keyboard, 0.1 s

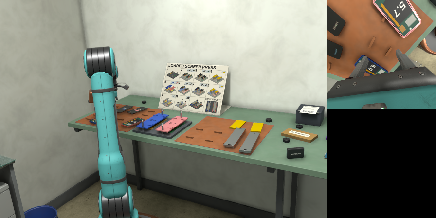R -325 609 1854, 0 100 0, 20 0 -98, 79. Base. Camera 683, -2 32 95, 100 7 0

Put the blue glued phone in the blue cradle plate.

> a10 w5 q4
